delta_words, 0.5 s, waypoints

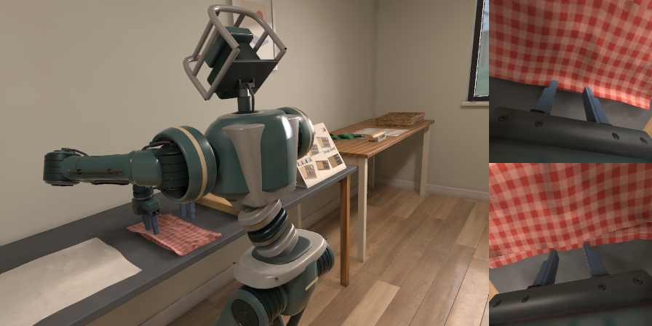R -265 495 1171, -4 100 -3, -74 -1 67, 43. L -375 493 1062, 5 100 5, 74 0 -68, 44. Base. Camera 1336, -2 25 97, 100 8 0

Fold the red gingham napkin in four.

R right 1 down 22 near 4 ccw 1 L right 4 down 19 away 5 ccw 1 B500500500
